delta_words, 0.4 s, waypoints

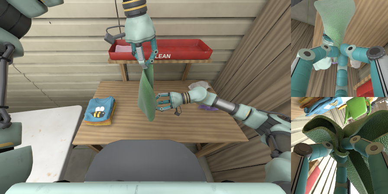R 46 427 332, -96 28 1, -23 -79 -57, 5, tips 0 -10 144, 11 4 144, -6 8 143. L 1 193 332, 17 99 0, -76 13 64, 0, tips 0 8 142, 3 -6 141, -8 2 140. Base. Head 0 48. Camera 640, 0 75 67, 100 0 0

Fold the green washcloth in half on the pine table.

R right 0 tipaway 0 open 25t500527481i466483469m528479470 L up 1 open 28t500477484i474519473m530510475 B500500500
